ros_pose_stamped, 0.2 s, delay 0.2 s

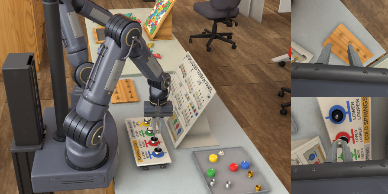R 339 1 967, 0 0 -100, -100 8 0, 12. L 201 420 1042, 0 0 -100, -66 76 0, 39. Base. Camera 118 -1280 1839, 12 87 -49, 99 -12 1
right_pose: {position: {x: 0.3392, y: 0.0006, z: 0.9667}, orientation: {x: -0.678, y: 0.735, z: 0.001, w: 0.001}}
right_gripper: {position: 0.0118}
left_pose: {position: {x: 0.2009, y: 0.4200, z: 1.0422}, orientation: {x: 0.350, y: -0.937, z: 0.000, w: 0.002}}
left_gripper: {position: 0.0391}
base: {forward: 0.0000, left: 0.0000, turn_left: 0.000}

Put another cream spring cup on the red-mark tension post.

right_pose: {position: {x: 0.3303, y: 0.0149, z: 0.9611}, orientation: {x: -0.673, y: 0.739, z: 0.001, w: -0.001}}
right_gripper: {position: 0.0067}
left_pose: {position: {x: 0.2008, y: 0.4202, z: 1.0421}, orientation: {x: 0.350, y: -0.937, z: 0.000, w: 0.002}}
